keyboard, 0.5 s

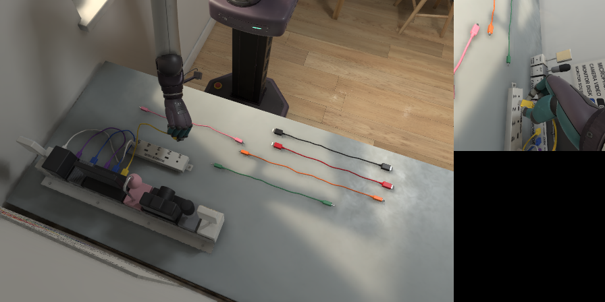R -178 914 486, -36 89 -26, 57 -1 -82, 6, tips 16 31 124, 16 59 125, 7 45 63, -10 43 56, -22 42 51. Base. Camera 1797, -1 90 43, 100 1 0

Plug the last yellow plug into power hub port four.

> a87 f10 w1 k14 q26 j11 x6 thumb 1 12 -5 index 2 -11 -5
